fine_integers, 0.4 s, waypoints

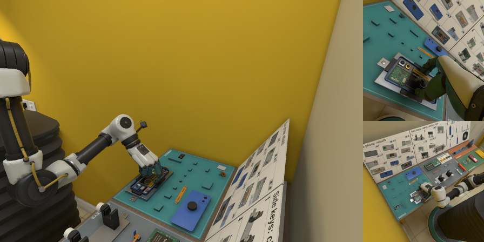R 301 -389 32, -1 -1 -100, 9 -100 1, 45, tips 15 17 124, 24 77 125, 6 76 125, -10 40 65, -22 39 58. Base. Camera -161 -843 521, 77 52 -37, 56 -83 1
30148,-38927,3226,31271,1432,-123,4492,1459,1663,12413,2351,7660,12535,626,7650,12533,-981,4040,6461,-2153,3918,5807,0,0,0

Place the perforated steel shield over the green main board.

29202,-38953,4826,31267,1431,-121,4528,1553,1656,12415,2373,7659,12544,619,7619,12523,-984,4034,6541,-2119,3928,5904,7,2,4
